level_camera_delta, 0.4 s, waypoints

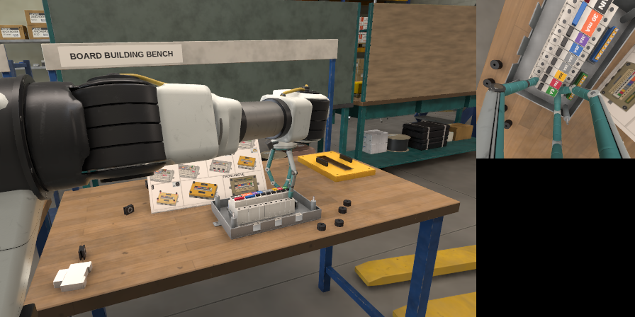R 139 431 987, 1 100 -6, -34 5 94, 28, tips 0 -45 201, 5 7 198, -4 7 198. Base. Camera 497, -1 30 95, 100 3 0

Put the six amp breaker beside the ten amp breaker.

R500496503501500500484t500527496i488479496m507479497 B500500500
